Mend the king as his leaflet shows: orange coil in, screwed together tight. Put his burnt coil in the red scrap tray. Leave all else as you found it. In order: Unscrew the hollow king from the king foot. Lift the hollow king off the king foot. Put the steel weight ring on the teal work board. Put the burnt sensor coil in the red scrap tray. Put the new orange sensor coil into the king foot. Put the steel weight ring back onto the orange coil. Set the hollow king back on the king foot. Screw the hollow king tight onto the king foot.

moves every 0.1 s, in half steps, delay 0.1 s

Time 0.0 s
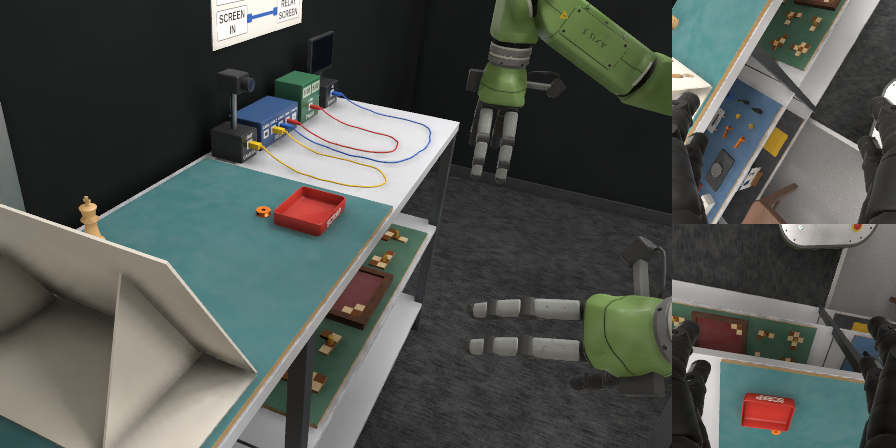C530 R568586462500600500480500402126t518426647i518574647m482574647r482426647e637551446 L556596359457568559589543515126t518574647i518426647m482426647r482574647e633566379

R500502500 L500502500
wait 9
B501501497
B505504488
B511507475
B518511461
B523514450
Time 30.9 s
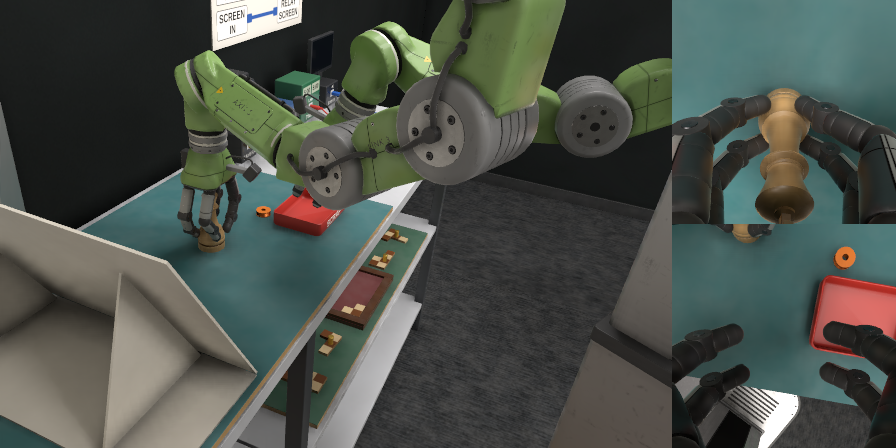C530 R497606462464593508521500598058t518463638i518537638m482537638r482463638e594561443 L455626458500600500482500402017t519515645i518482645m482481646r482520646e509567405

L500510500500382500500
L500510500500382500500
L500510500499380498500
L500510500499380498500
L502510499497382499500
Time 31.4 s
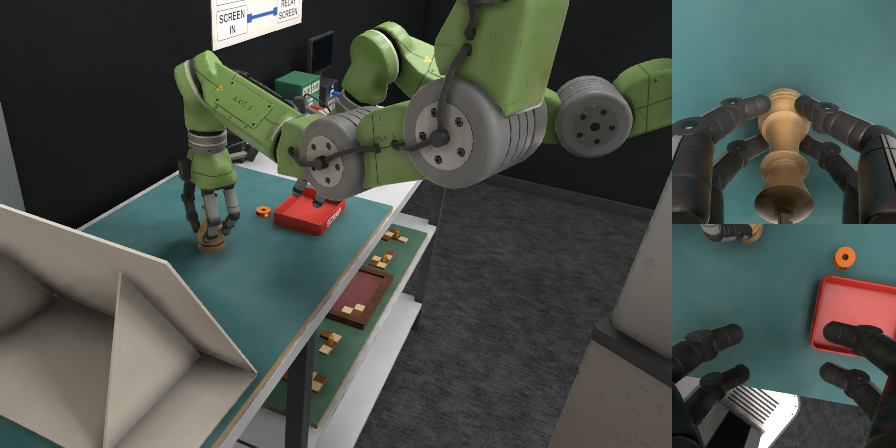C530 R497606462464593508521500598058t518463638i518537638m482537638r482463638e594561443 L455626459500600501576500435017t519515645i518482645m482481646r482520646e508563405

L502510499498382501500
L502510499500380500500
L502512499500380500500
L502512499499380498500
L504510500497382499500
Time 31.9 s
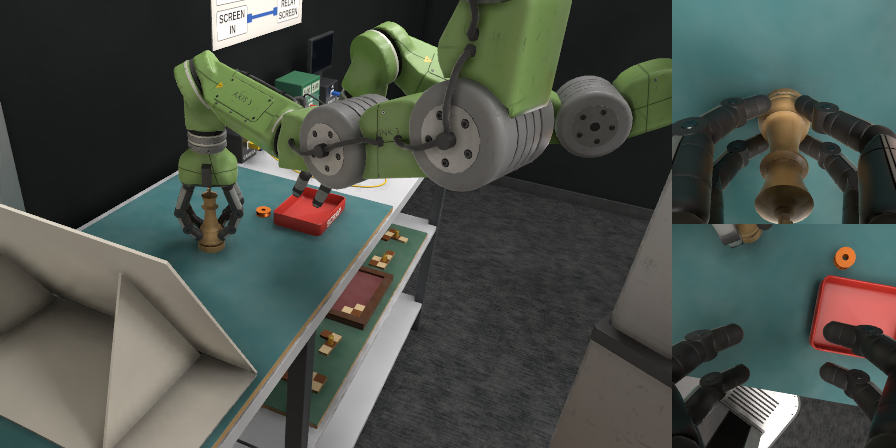C530 R497606462464593508521500598058t518463638i518537638m482537638r482463638e594561443 L455626458500600501595500532017t519515645i518482645m482481646r482520646e508560405

L504510500497382499500
L504512500500382500500
L503512501500406500500
L503512501499450498500
L503512501499484498500
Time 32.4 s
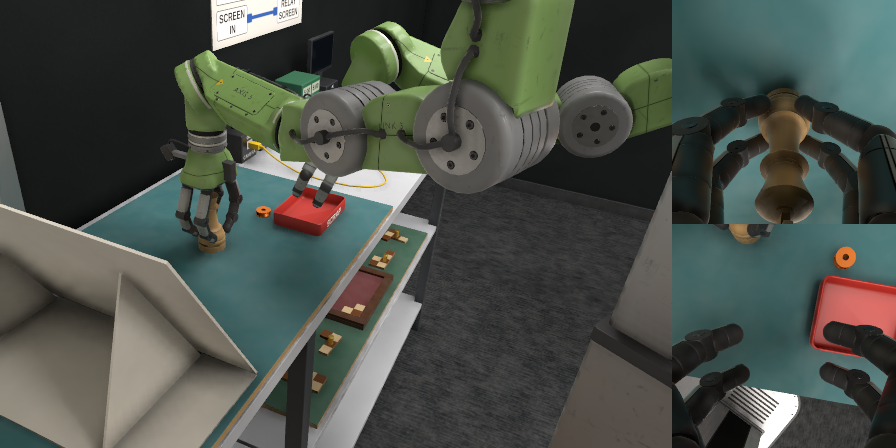C530 R497606462464593508521500598058t518463638i518537638m482537638r482463638e594561443 L455625458500600500540500592017t519515645i518482645m482481646r482520646e508556405

hold
hold
L503508503497504499500t500493497i500515494m500516494r500484494
L503504503497506499500t500501500i500506498m500507498r500493498
L503504501500508500500t499510501i500494500m500495500r500504500
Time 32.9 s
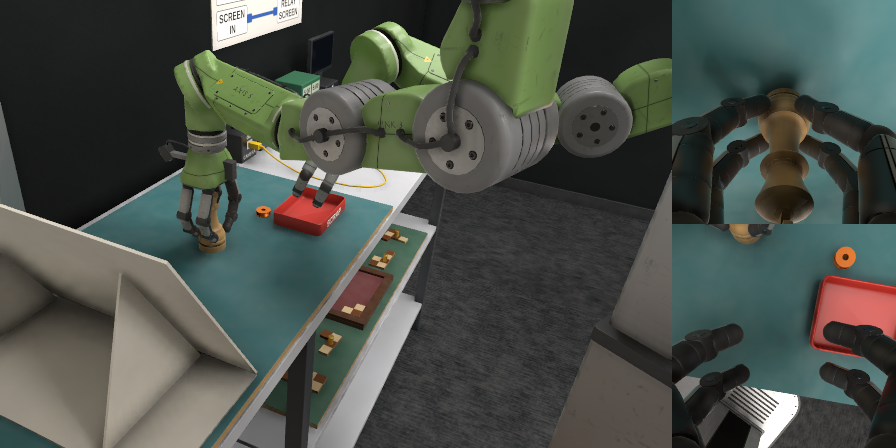C530 R497606462464593508521500598058t518463638i518537638m482537638r482463638e594561443 L455625458500600500541500591017t519515645i518482645m482481646r482520646e508556405

L501504502500508500500t499513502i500490501m500491501r500508501
L501504502500510500500t499513502i500488502m500490501r500509501
L500502504500512500500t500507501i500492501m500493501r500507501
L499504503500518500500t500501500i500497500m500498500r500503500
L499502503500530500500r500501500
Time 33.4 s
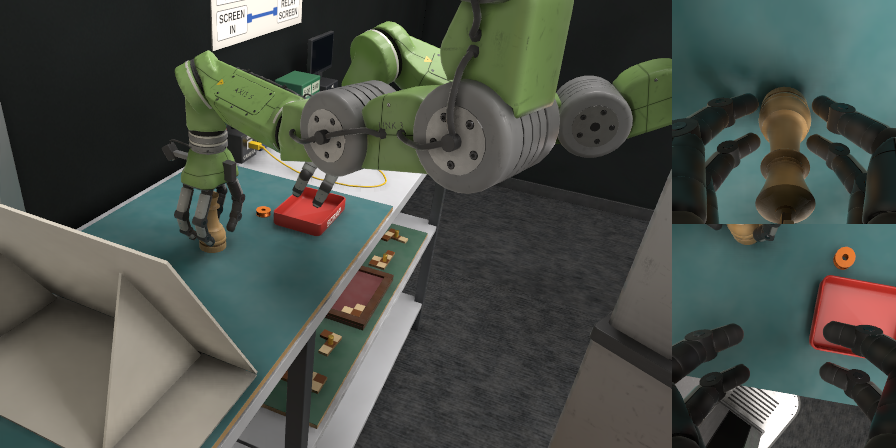C530 R497606462464593508521500598058t518463638i518537638m482537638r482463638e594561443 L455626458500600500551500586042t518529647i518471647m482472647r482529647e509556405

L499502503500564500500i500501500r500499500
L500502504500598500500
Re497496499 L500504504500616500500e502520495
L501504502500620500500
L501504502500620500500
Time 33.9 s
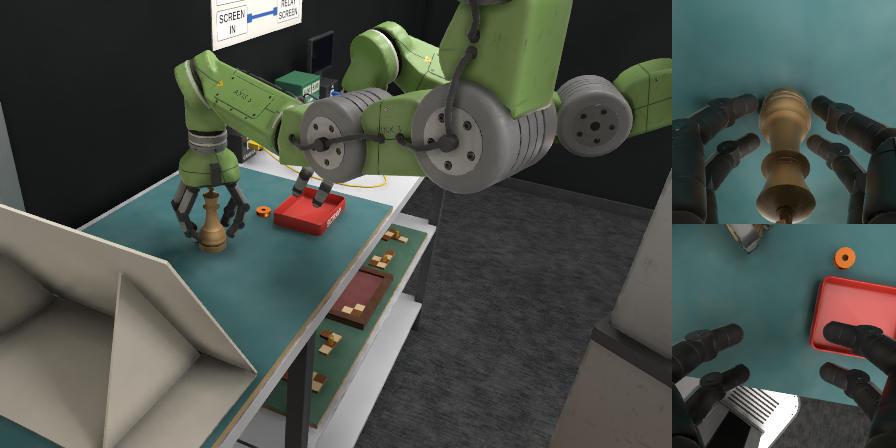C530 R497606462464593508521500598058t518463638i518537638m482537638r482463638e594560443 L455626458500600500597500523040t518528646i518472647m482472647r482528647e509560404

L499502503500622500500
L499504503498622501500
L499502503498620501500
L500502504500620500500
L500502504499622498500
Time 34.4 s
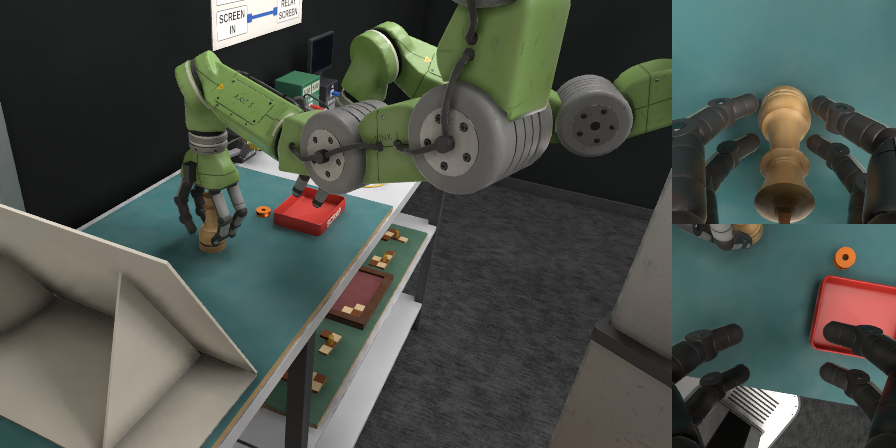C530 R497606462464593508521500598058t518463638i518537638m482537638r482463638e594560443 L455625458500600500567500426040t518528646i518472647m482472647r482528647e509563404

L501504502499622498500
L501504502500620500500
L501504502500620500500
L500504504500620500500
L500502504500620500500
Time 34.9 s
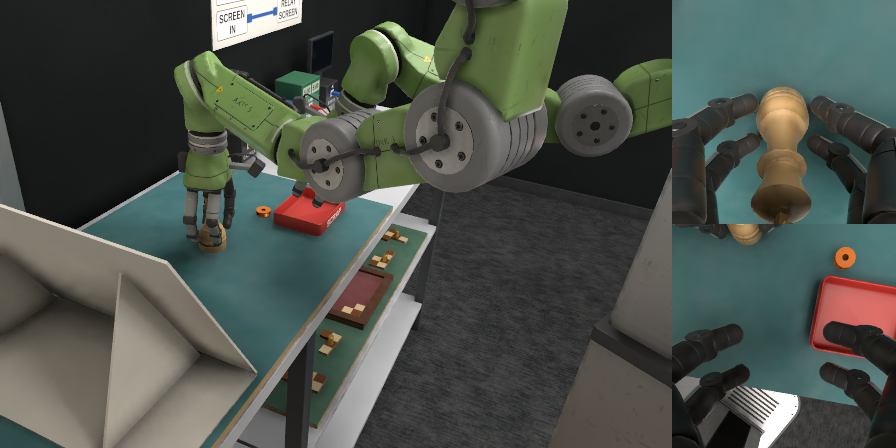C530 R497606462464593508521500598058t518463638i518537638m482537638r482463638e594560443 L455626458500600500467500405040t518528646i518472647m482472647r482528647e509565404

L501502502498622501500
L501502502498620501500
L499504503500620500500
L499504503500622500500
L499504503500620500500
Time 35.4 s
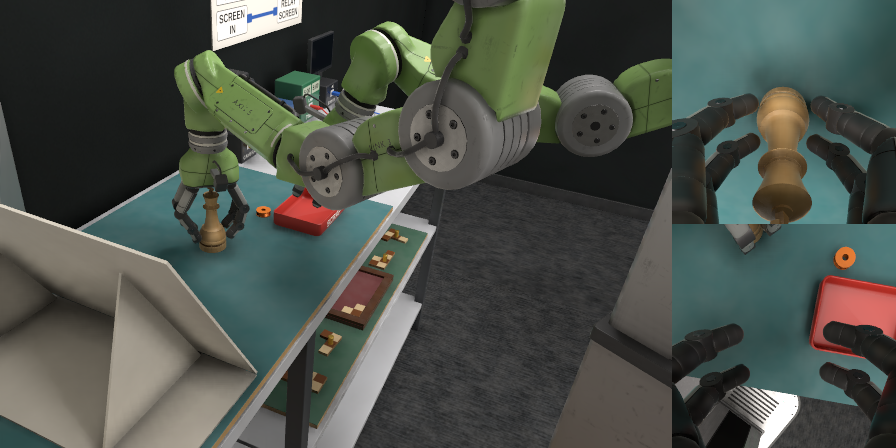C530 R497606462464593508521500598058t518463638i518537638m482537638r482463638e594560443 L455626458500600500401500483040t518528646i518472647m482472647r482528647e509568404

L502502504500622500500
L502502504500620500500
L500502504500620500500
L499504503500612500500
L499504503500574500500
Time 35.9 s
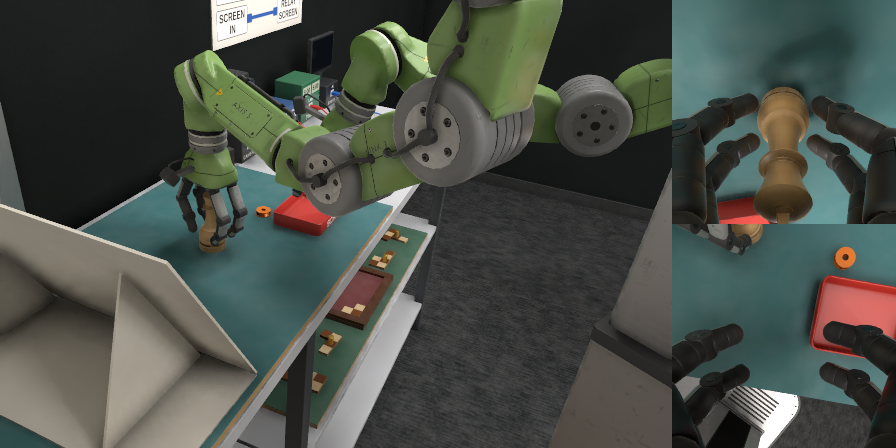C530 R497606462464593508521500598058t518463638i518537638m482537638r482463638e594560443 L455626458500600500436500577040t518528646i518472647m482472647r482528647e508570405

L501502502500530500500
hold
L501504502
Lt500498500i500503500m500503500r500497500
Lt500492500i500508500m500508500r500492500
Lt500489500i500512500m500512500r500488500
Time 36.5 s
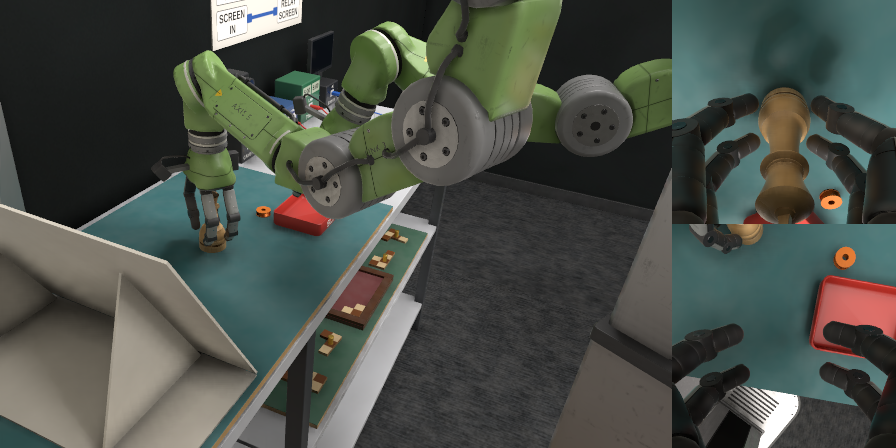C530 R497606462464593508521500598058t518463638i518537638m482537638r482463638e594560443 L455626458500600500447500585038t518527646i518473647m482473647r482527647e509570404

Lt500492500i500508500m500508500r500492500
Lt500497499i500506498m500506498r500494498
Lt500494497i500512495m500513495r500486495
L499506503t500493497i500513495m500514494r500485494
L500506504t500493497i500511495
L500508504i500513495m500513495r500485494
Lt500492497i500515494m500515494r500483493
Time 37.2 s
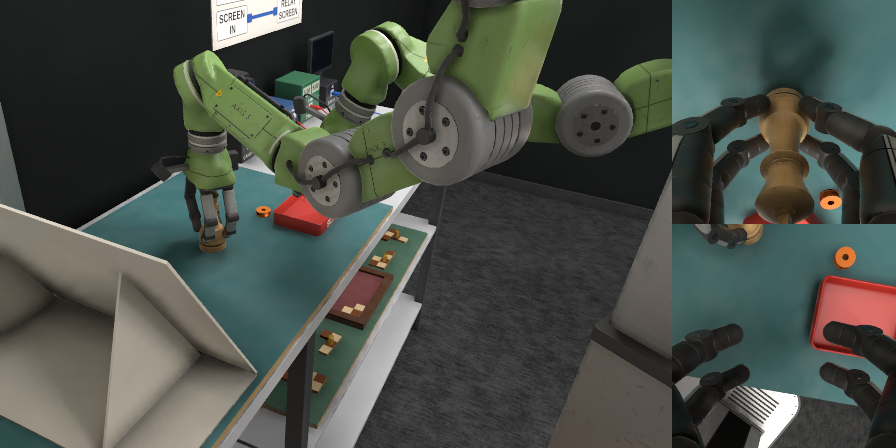C530 R497606462464593508521500598058t518463638i518537638m482537638r482463638e594560443 L455626458500600500447500585021t519518645i518481646m482481646r482520646e508570405

Lt500491497i500518493m500518493r500481493
Lt500490496i500519492m500519492r500480492
L501508502498494501500
L501508502498454501500t499491497
L501508502500412500500t499492497
L499508503500388500500
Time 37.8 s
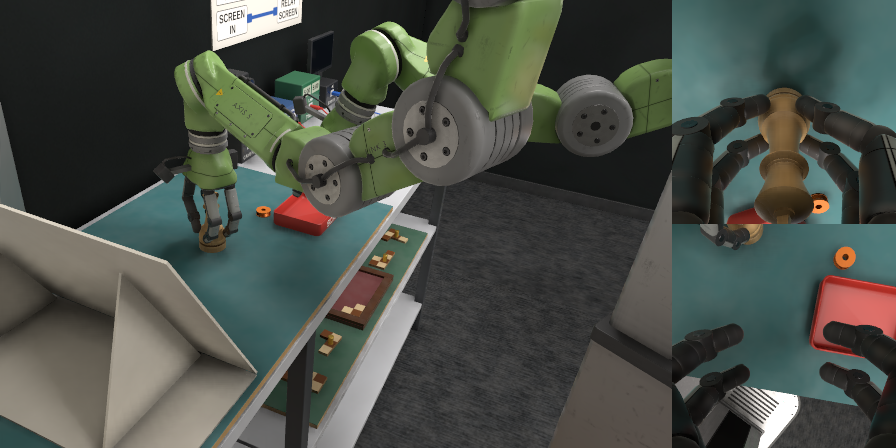C530 R497606462464593508521500598058t518463638i518537638m482537638r482463638e594560443 L455626458500600500424500565018t519516645i518481646m482481646r482520646e509569405

L499508503500382500500
L499508503500380500500
L499508503500382500500
L499508503498382501500
L499508503498380501500
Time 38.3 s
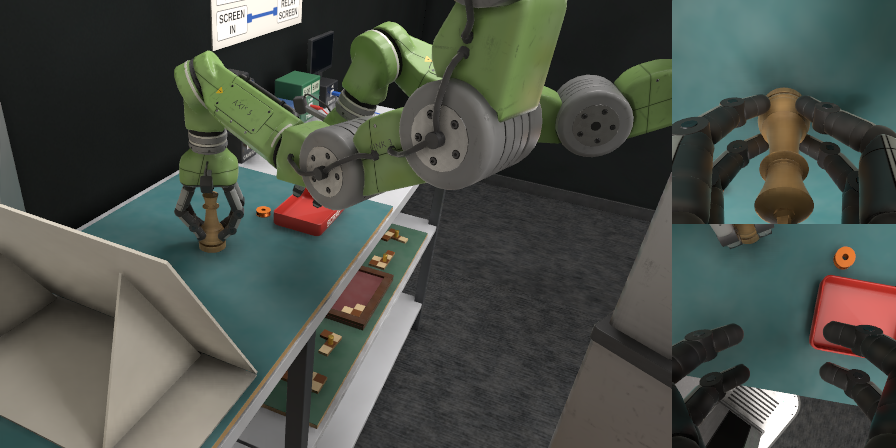C530 R497606462464593508521500598058t518463638i518537638m482537638r482463638e594560443 L455626458500600500405500469018t519516645i518481646m482481646r482520646e509566405

L499508503500380500500
L499510503500380500500
L499508503500382500500
L498508501500382500500
L498510501500380500500
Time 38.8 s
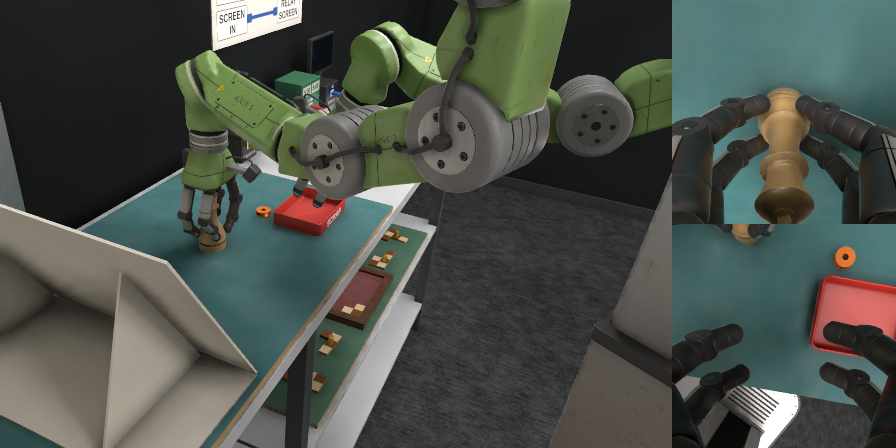C530 R497606462464593508521500598058t518463638i518537638m482537638r482463638e594560443 L455626458500600500478500402018t519516645i518481646m482481646r482520646e509563404

L498510501499380498500
L501510502499380498500
L500508500500382500500
L500510500498382501500
L500510500499382498500
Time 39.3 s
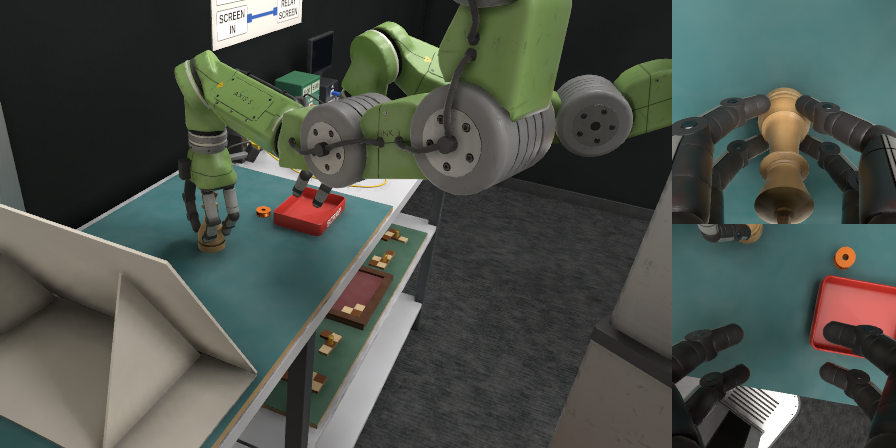C530 R497606462464593508521500598058t518463638i518537638m482537638r482463638e594560443 L455626458500600500573500432018t519516645i518481646m482481646r482520646e509559405

L503510501499380498500
L503510501500380500500
L503510501498382501500
L503510501500382500500
L503510501500382500500
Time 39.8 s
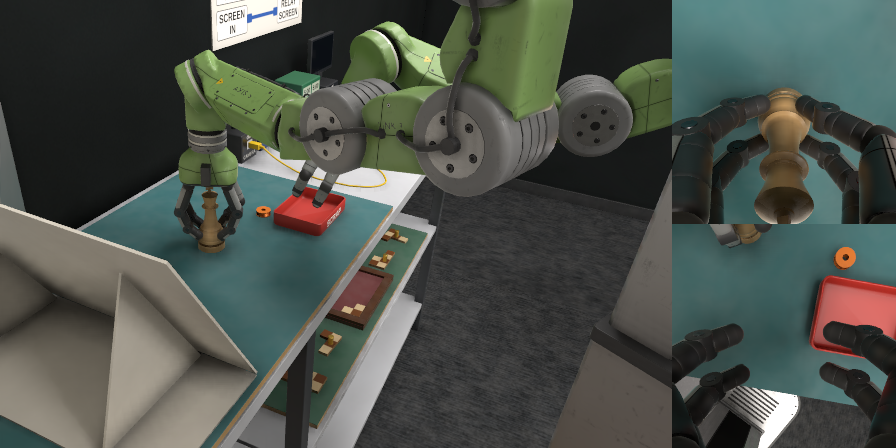C530 R497606462464593508521500598058t518463638i518537638m482537638r482463638e594560443 L455625458500600500596500528018t519516644i518481646m482481646r482520646e508555405

L503508501500380500500
L503510501499380498500
L503510501499388498500
L503510503500426500500
L503510503
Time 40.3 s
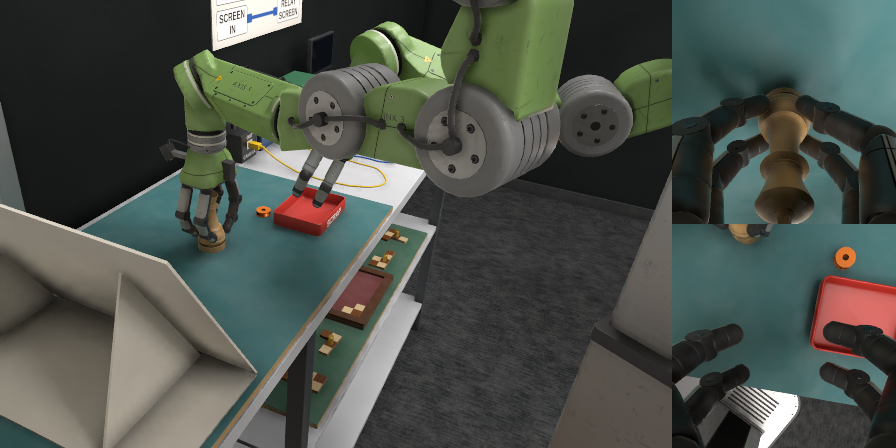C530 R497606462464593508521500598058t518463638i518537638m482537638r482463638e594560443 L455625458500600500535500594018t519516644i518481646m482481646r482520646e508551405

hold
hold
L503506503499502498500t499494497i500516493m500516493r500483493
L503504503499506498500t499501500i500506497m500507497r500493497
L501502502500508500500t499509502i500495500m500495500r500504500
L499502503500508500500t500511502i500490501m500491501r500508501
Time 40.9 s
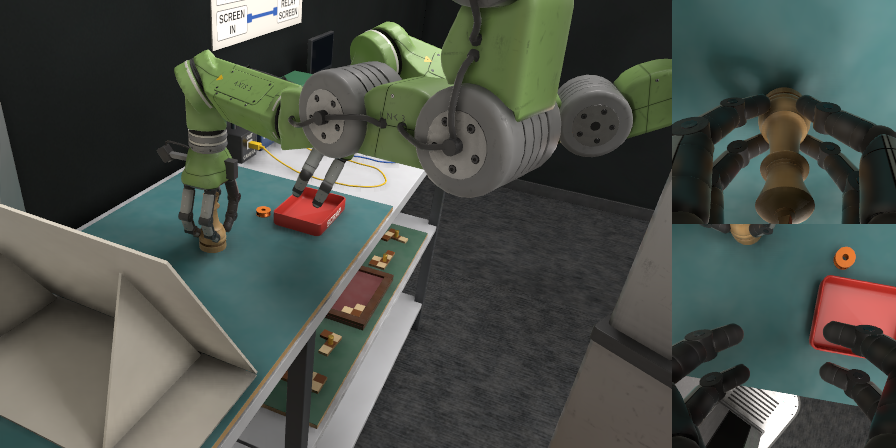C530 R497606462464593508521500598058t518463638i518537638m482537638r482463638e594560443 L455625458500600500536500593020t519517645i518482645m482481645r482520646e508551405

L499502503500510500500t500511502i500489502m500490502r500509501
L499504503498512501500t500506501m500493501
L501504502498518501500t500502500i500497500m500497500r500503500
L501504502500530500500r500500499
L499502503500564500500t500499500i500501500r500499500
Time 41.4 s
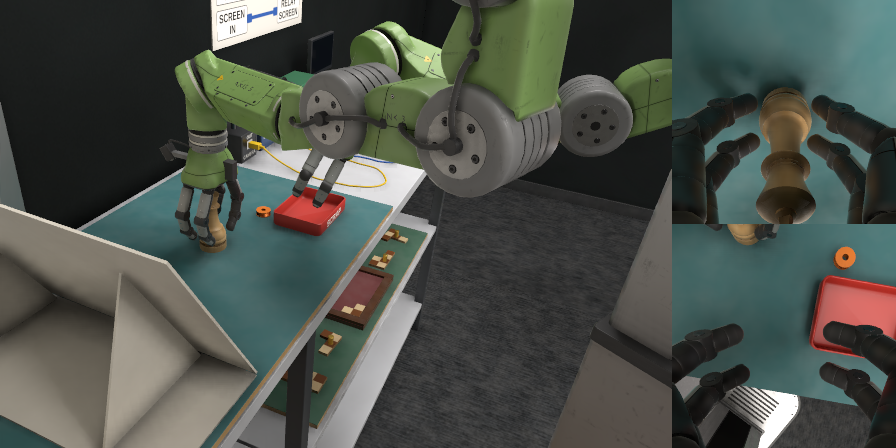C530 R497606462464593508521500598058t518463638i518537638m482537638r482463638e594560443 L455625458500600500547500588041t519529647i518471647m482471647r482529647e508552405

L499502503500598500500m500501500
L500502504500618500500
L502504504500620500500
L500504504500622500500
L499504503499622498500
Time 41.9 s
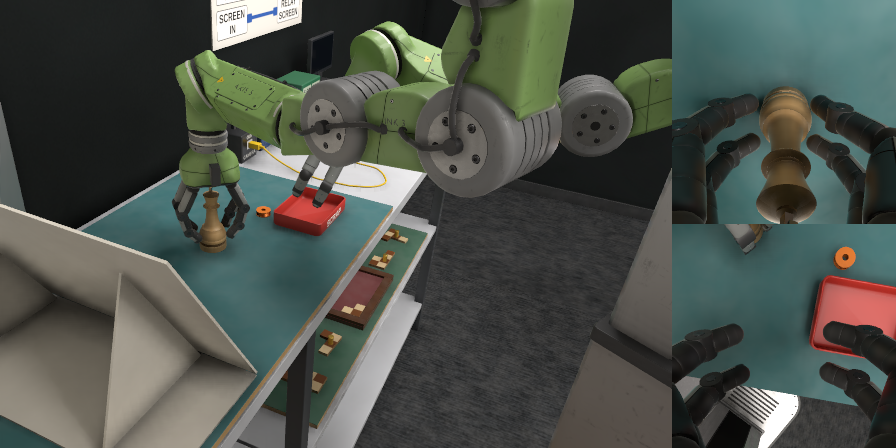C530 R497606462464593508521500598058t518463638i518537638m482537638r482463638e594560443 L455625458500600500598500519040t519528647i518472647m482472646r482528647e509555405

L499502503500622500500
L499502503500620500500
L502502504500620500500
L501504502500622500500
L499504503500622500500
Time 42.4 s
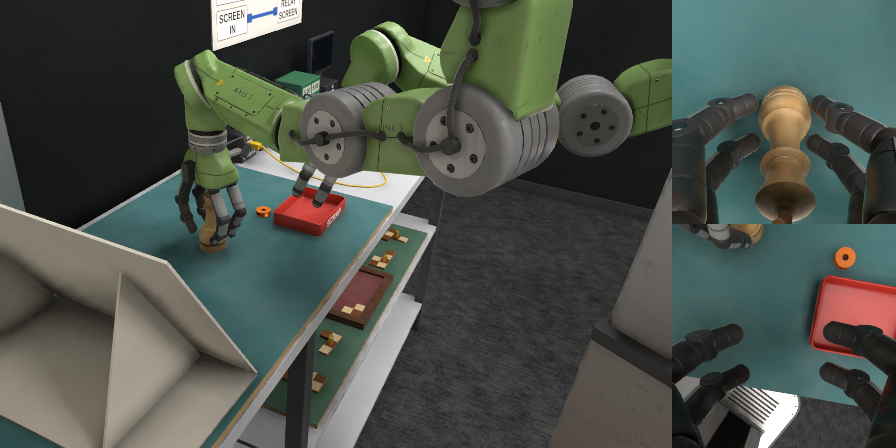C530 R497606462464593508521500598058t518463638i518537638m482537638r482463638e594560443 L455625458500600500563500422040t519528647i518472647m482472646r482528647e509558404

L499504503498622501500
L500502504498620501500
L502502504500622500500
L499502503500620500500
L499504503500622500500
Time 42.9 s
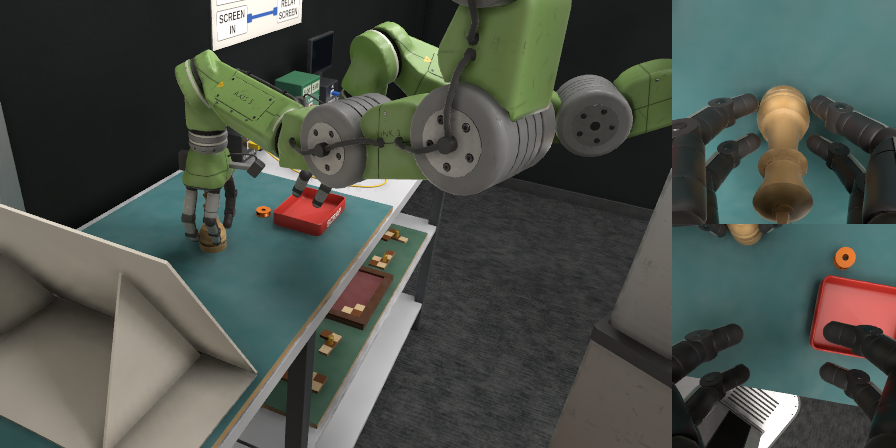C530 R497606462464593508521500598058t518463638i518537638m482537638r482463638e594560443 L455625458500600500462500407040t519528647i518472647m482472646r482528647e509561404

L499504503498622501500
L501504502498622501500
L502502504500622500500
L500502504499622498500
L499504503500622500500
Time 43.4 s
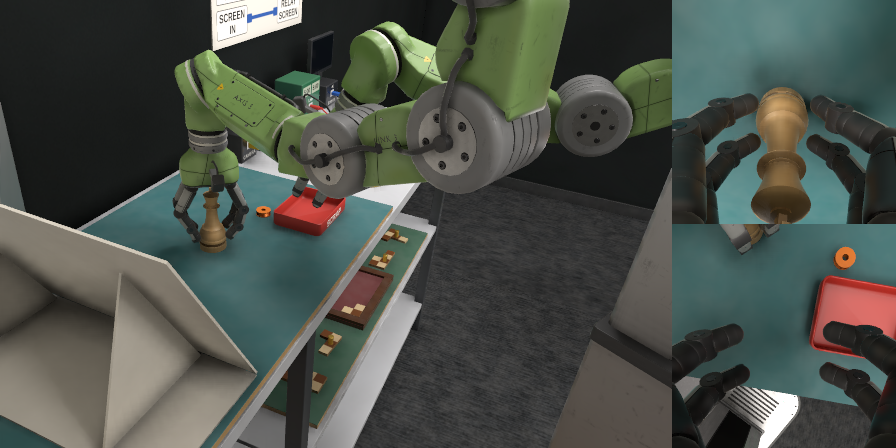C530 R497606462464593508521500598058t518463638i518537638m482537638r482463638e594560443 L455625458500600500401500489040t519528647i518472647m482472646r482528647e509564404

L499504503500622500500
L501504502500620500500
L502502504500614500500
L502502504500574500500
L499502503
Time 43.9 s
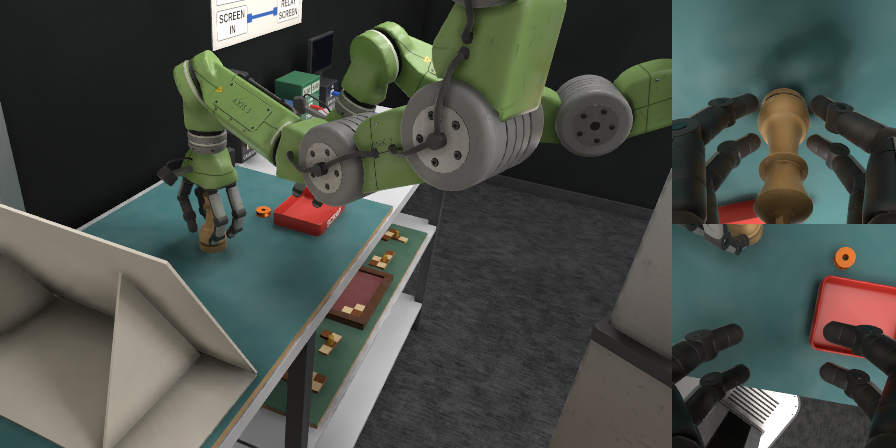C530 R497606462464593508521500598058t518463638i518537638m482537638r482463638e594560443 L455625458501600500439500580040t519528647i518472647m482472646r482528647e509566404

hold
hold
Lt500497500i500503500m500502500r500497500
Lt500491500i500509500m500508500r500491500
Lt500488500i500513500m500512500r500488500
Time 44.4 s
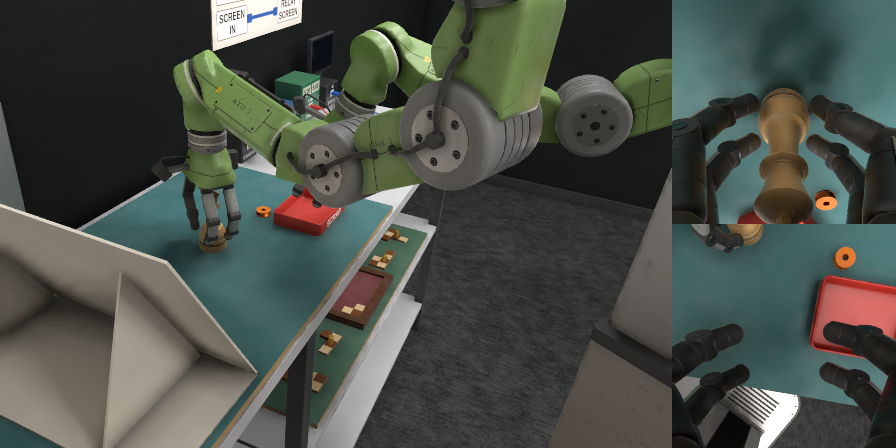C530 R497606462464593508521500598058t518463638i518537638m482537638r482463638e594560443 L455625458500600500443500582034t519525647i518475647m482474646r482525647e509566404

Lt500497500i500502500m500502500r500498500
Lt500497498i500506497m500505498r500494497
Lt500493496i500512494m500513494r500486494
L499506503i500514495m500514495
Li500512496
L499508503t500494498i500513495m500513496r500486495
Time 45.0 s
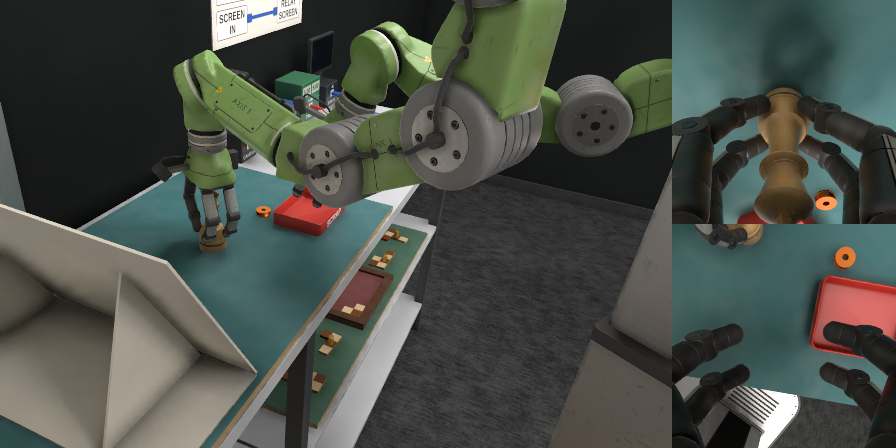C530 R497606462464593508521500598058t518463638i518537638m482537638r482463638e594560443 L455625458500600500443500582019t519517645i518482645m482481645r482520646e509566404

Lt500492497i500515494m500515494r500484494
Lt500491496i500517493m500517493r500482493
Lt500490496i500518493m500518493r500481493
L500508504498494501500
L502508504498458501500
L501508502500416500500t499492497
L499508503500394500500
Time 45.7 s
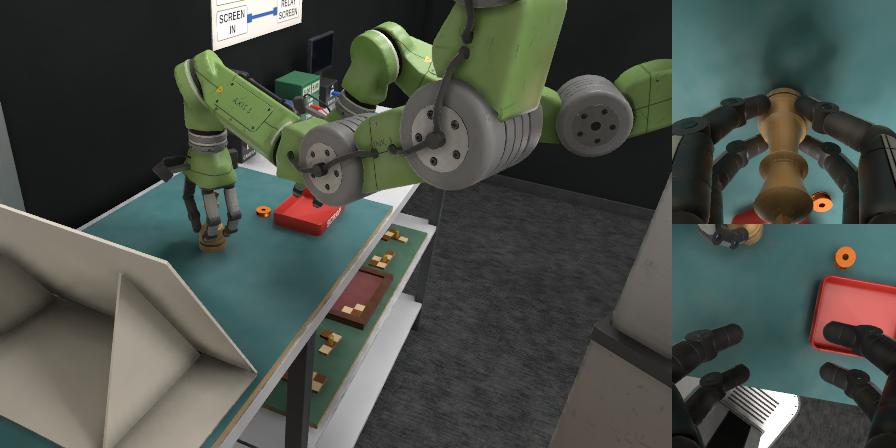C530 R497606462464593508521500598058t518463638i518537638m482537638r482463638e594560443 L455625458500600500429500570017t519515644i518482645m482481645r482520646e509566405

L499508503500388500500
L502508504500388500500
L501508502500386500500
L499508503500386500500
L499510503500388500500
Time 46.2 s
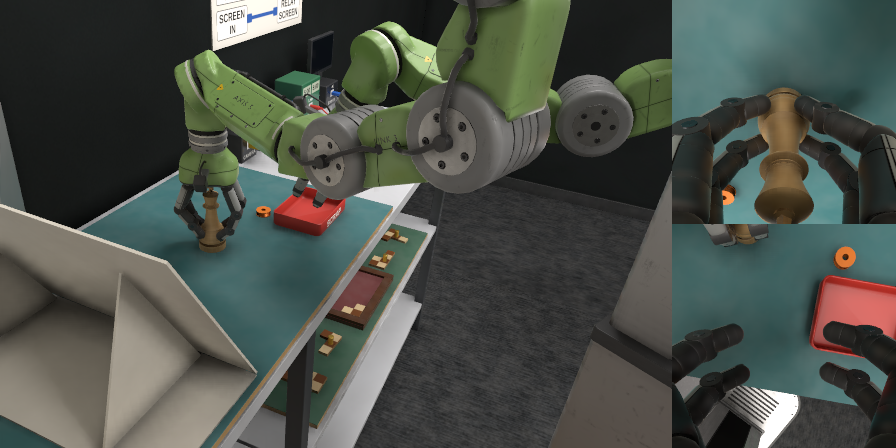C530 R497606462464593508521500598058t518463638i518537638m482537638r482463638e594560443 L455625458500600500402500481017t519515644i518482645m482481645r482520646e509563404

L500510504499386498500
L501510502499388498500
L499510503500388500500
L501508502498386501500
L501510502499386498500
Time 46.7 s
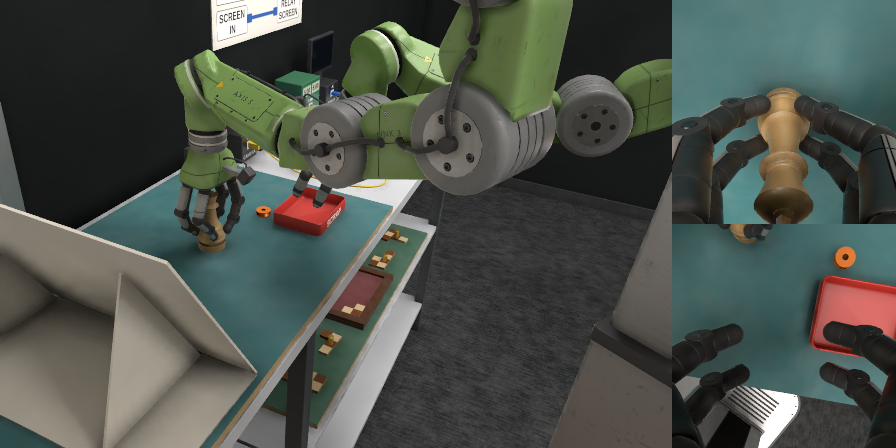C530 R497606462464593508521500598058t518463638i518537638m482537638r482463638e594560443 L455625458500600500461500408017t519515644i518482645m482481645r482520646e509559405

L501510502499388498500
L500510500500388500500
L500510500498388501500
L500510500500388500500
L501510502499386498500
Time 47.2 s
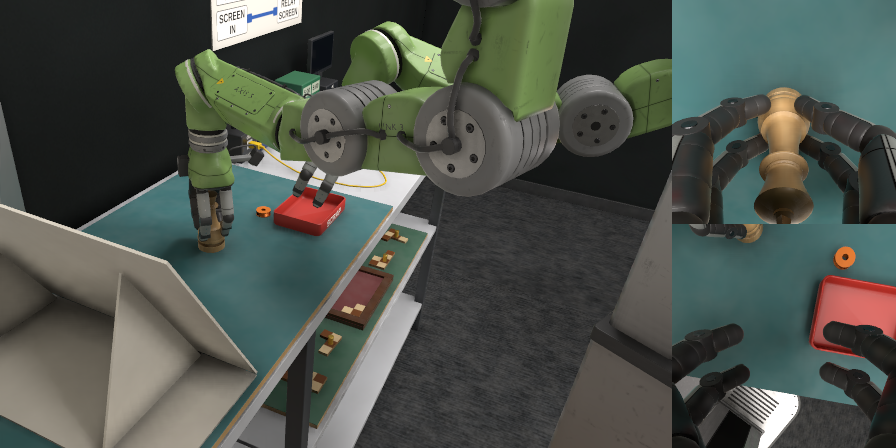C530 R497606462464593508521500598058t518463638i518537638m482537638r482463638e594560443 L455625458500600500555500417017t519515644i518482645m482481645r482520646e508555405

L502510499499386498500
L502510499500386500500
L502510499500388500500
L503512501499388498500
L503510501499388498500
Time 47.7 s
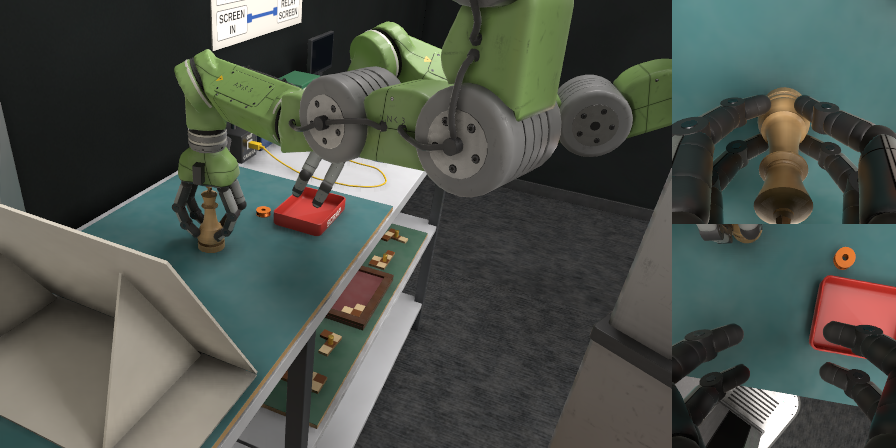C530 R497606462464593508521500598058t518463638i518537638m482537638r482463638e594560443 L455625458500600501600500500017t519515644i518482645m482481645r482520646e508551405

L503510501497388499500
L503512501498388501500
L503512501500394500500
L503510501500430500500
L503512501499470498500
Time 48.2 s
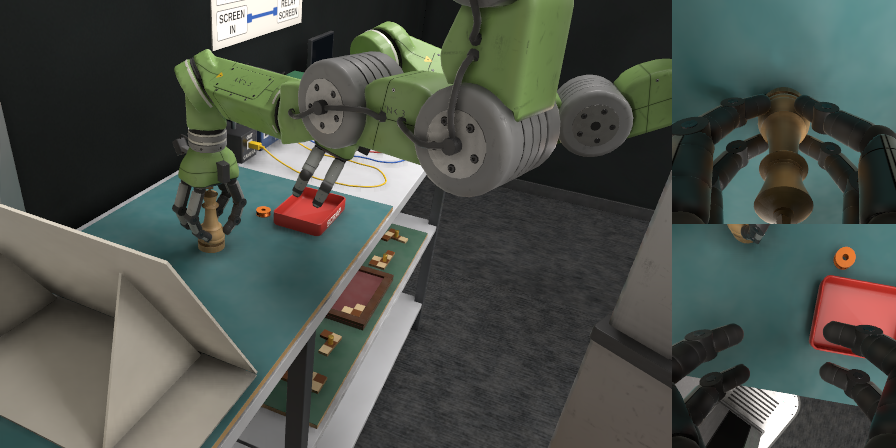C530 R497606462464593508521500598058t518463638i518537638m482537638r482463638e594560443 L455625458500600500559500581017t519515644i518482646m482481645r482520646e507548406

hold
hold
L503500501
Re497496499 L503486501e506500489
Re499494498 L502468504e506500489
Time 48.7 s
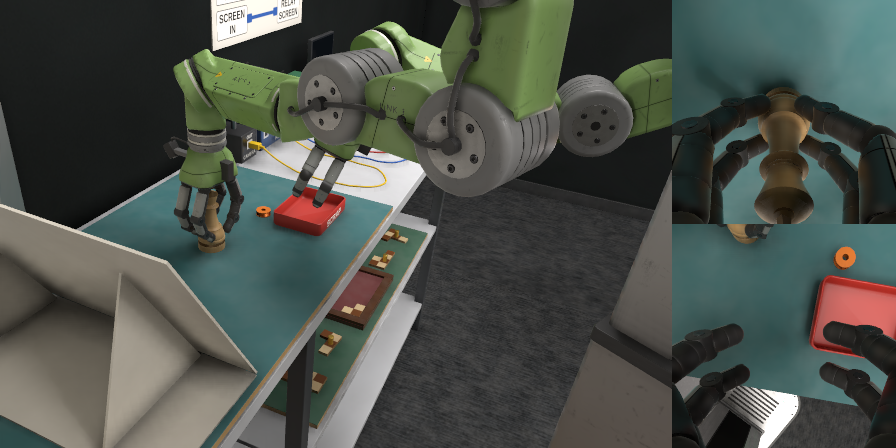C530 R497606462464593508521500598058t518463638i518537638m482537638r482463638e594560443 L455625458500600500554500584017t519515644i518482645m482481645r482520646e508547405

L502458504t499496499i500511496m500511496r500487496e505492491
L502458504e503486492
L500464504
Re499512498 L499482503
hold
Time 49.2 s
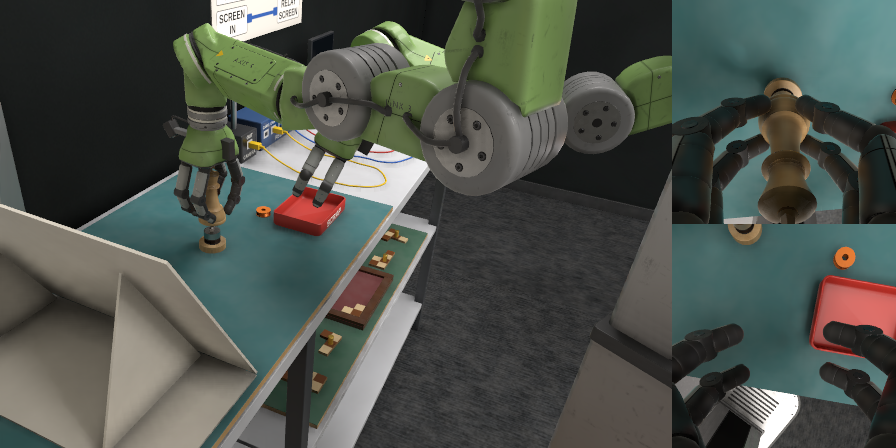C530 R497606462464593508521500598058t518463638i518537638m482537638r482463638e594560443 L455615458500600500554500584018t519516645i518482646m482481645r482520646e509545405

hold
hold
R478506501501504502500t500502497i500498496m500498496r500502496 L484488498502496506500
R452510501502508504500t500509493i500492493m500492493r500508493e480498500 L466470491505490511500e501504482
R426514500502512504500t500511494i500492496m500492496r500508496e473494499 L445452483509486516500e500508476
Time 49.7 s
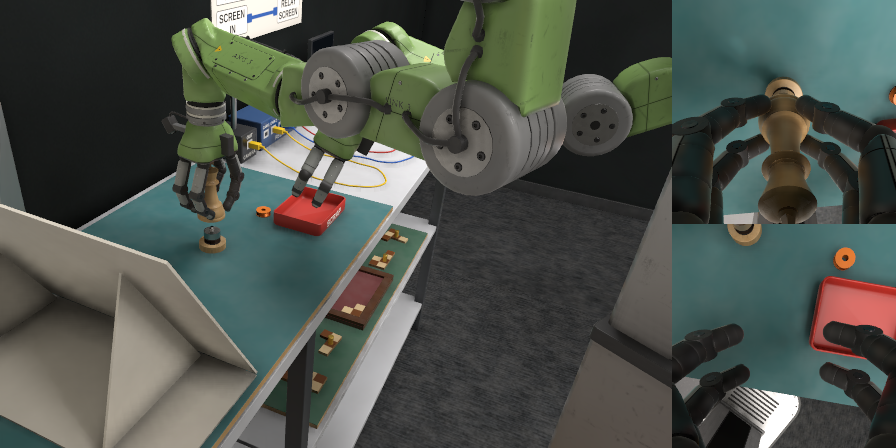C530 R494606462463593509523500597055t518464636i518535636m482535636r482465636e591560443 L453612457498600501553500585018t519516645i518482646m482481645r482520646e509545403

R410518500502514506500t500506499i500492499m500492499r500508499 L434442478512484517500
R397516499502516506500t500495502i500501498m500501498r500499498 L426434475515482520500
R394516498503518507500t500498499i500500498m500500498r500500498 L424432476515480520500
R394518498502518510500t500504497i500497498m500497498r500503498 L424432476515480520500
R397522499502516510500t500506499i500484494m500484494r500516494 L427432477515480520500t500494498i500512496m500512496r500486495
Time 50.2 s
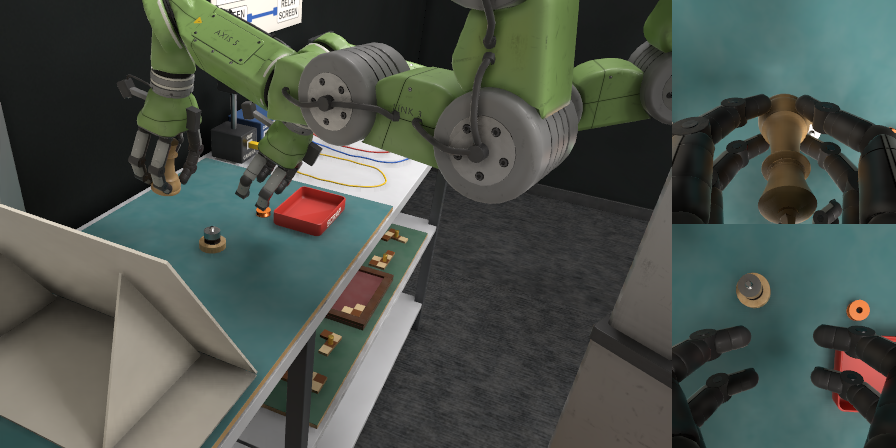C530 R470610461461591516536499593044t518469632i518529631m482529631r482471631e569556444 L435596451481598512539496592018t519516645i518482645m482481645r482520646e507544398

R405526497502516510500t500496502i500498500m500498500r500502500 L430436478517482519500t500495498i500511496m500511496r500487495
R419530498501514508500t500501499i500500501m500500501r500500501 L437444480516484517500
R448534501501508506500i500505502m500505502r500495502 L450454485513488514500
R477536503 L466468491508490509500
R497528503 L481482497
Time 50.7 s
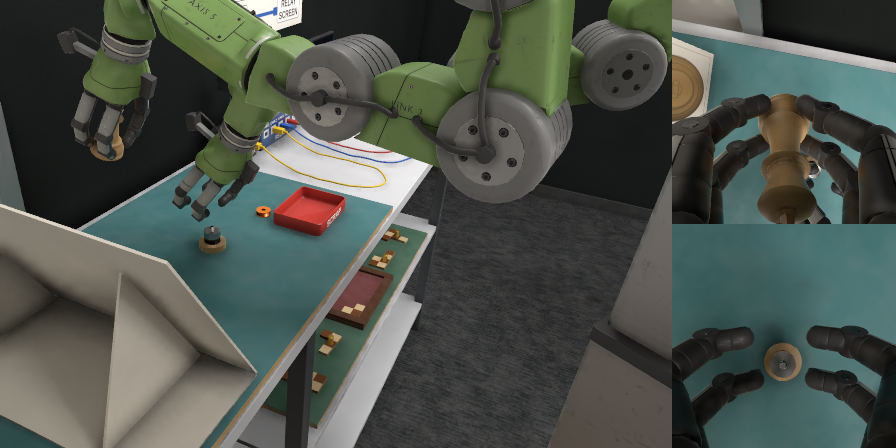C530 R450617460459589522546499589035t518474631i518524631m482524631r482476631e553552443 L419581446466592521527489596017t519516645i518482646m482481645r482520646e505542396

Rt500501500 Le492520497
L500502504501500502500
hold
hold
L501502502
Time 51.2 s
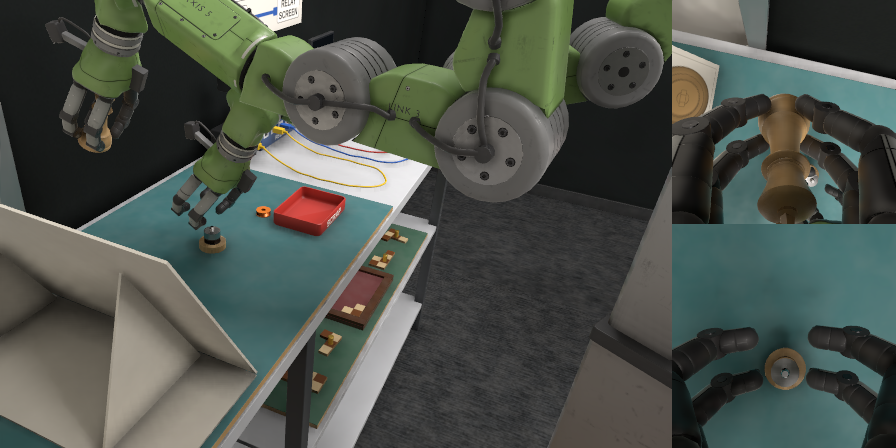C530 R450619460458588522546500589034t518475630i518525630m482525630r482475630e553552443 L417579445464591522525487596017t519516645i518482646m482481645r482520646e504543396

hold
R502512504
R502528504
R502540504
R499538503
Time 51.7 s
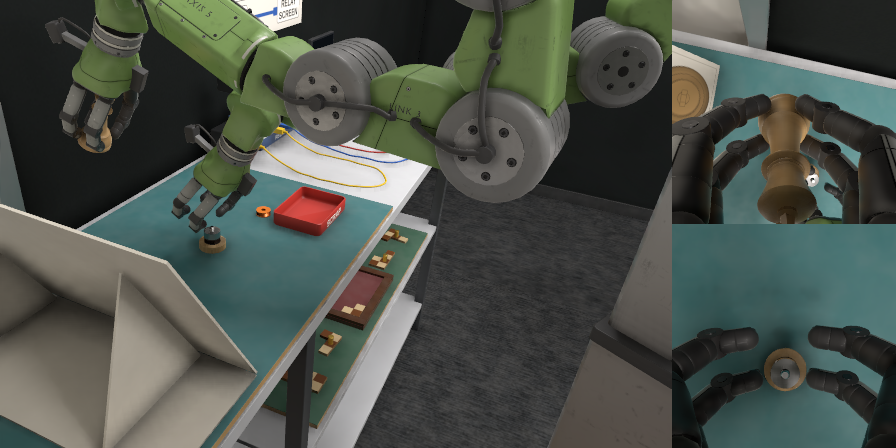C530 R450623460458588522546500589034t518475630i518525630m482525630r482475630e552553443 L417579445464591522526487596017t519516645i518482646m482481645r482520646e504543396

R499528503
hold
hold
hold
hold
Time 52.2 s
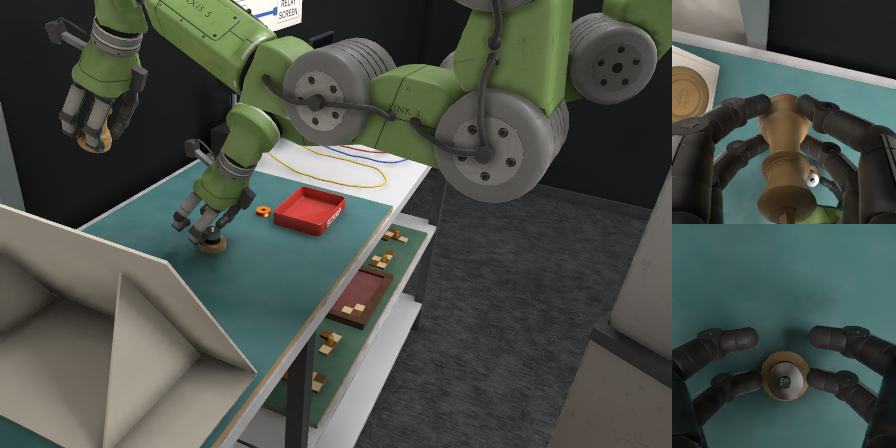C530 R450627460458588522546500589034t518475630i518525630m482525630r482475630e552553443 L417579445464591522526487596017t519516645i518482646m482481645r482520646e504543396

Rt500503500i500497500m500497500r500503500
Rt500505500i500495500m500495500r500505500
hold
Rt500503500i500495500m500495500r500505500
Rt500502500i500496500m500496500r500504500
